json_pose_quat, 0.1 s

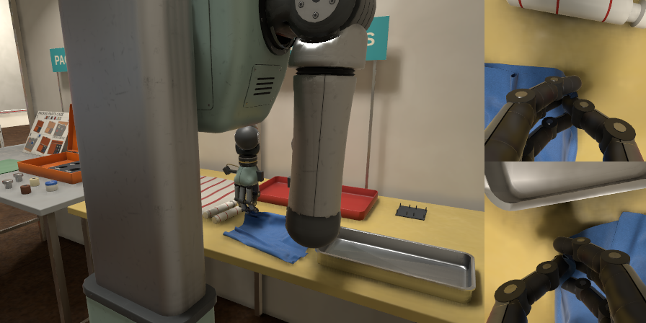R 419 -68 861, 7 -1 -100, -99 8 -7, 0, tips 0 -5 144, 23 -2 144, 0 12 148, -23 -2 144. L 436 137 861, 4 0 -100, 100 -8 4, 0, tips 0 6 145, 23 6 143, 0 -11 148, -23 4 143. Base. Camera -464 -425 1281, 81 53 -24, 54 -84 -2
{"right": {"position": [0.419, -0.068, 0.861], "rotation": [0.024, -0.678, 0.734, -0.028], "gripper": 0.000, "thumb": [0.000, -0.005, 0.144], "index": [0.023, -0.002, 0.144], "middle": [0.000, 0.012, 0.148], "ring": [-0.023, -0.002, 0.144]}, "left": {"position": [0.436, 0.137, 0.861], "rotation": [0.012, 0.735, 0.678, 0.016], "gripper": 0.000, "thumb": [0.000, 0.006, 0.145], "index": [0.023, 0.006, 0.143], "middle": [0.000, -0.011, 0.148], "ring": [-0.023, 0.004, 0.143]}, "base": [0.000, 0.000, 0.000]}

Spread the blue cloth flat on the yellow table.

{"right": {"position": [0.408, -0.066, 0.894], "rotation": [0.065, -0.689, 0.719, -0.071], "thumb": [0.000, 0.007, 0.138], "index": [0.023, -0.003, 0.144], "middle": [0.000, 0.002, 0.144]}, "left": {"position": [0.418, 0.139, 0.894], "rotation": [0.040, 0.724, 0.688, 0.042], "gripper": 0.001, "thumb": [0.000, -0.008, 0.138], "index": [0.023, 0.007, 0.143], "middle": [0.000, 0.003, 0.143]}}
